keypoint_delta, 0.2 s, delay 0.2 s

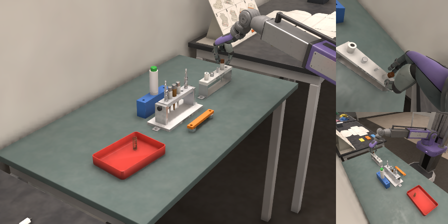R 227 715 1821, 6 99 8, -83 1 56, 28, tips 15 26 122, 23 68 123, 6 69 123, -9 31 78, -18 32 70. Base. Camera 824, 0 47 89, 100 0 0

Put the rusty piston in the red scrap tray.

R504497506497500487490500493t500500500i500500500m500500500r500500499l500501500 B500500500
